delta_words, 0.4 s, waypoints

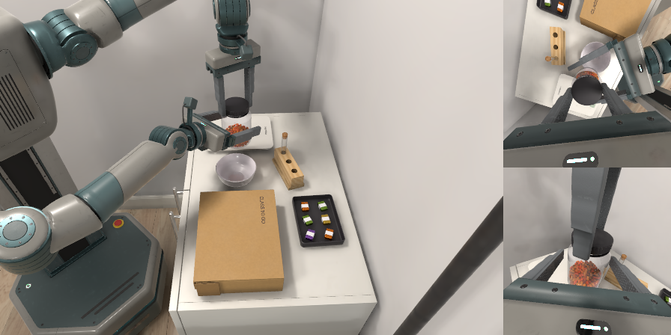R -36 623 792, 60 34 72, 77 0 -64, 113. L -45 560 782, 0 100 0, -85 0 -53, 70. Camera 765, 0 71 70, 100 0 0

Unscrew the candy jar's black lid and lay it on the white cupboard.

R left 2 up 1 L up 1 close 10
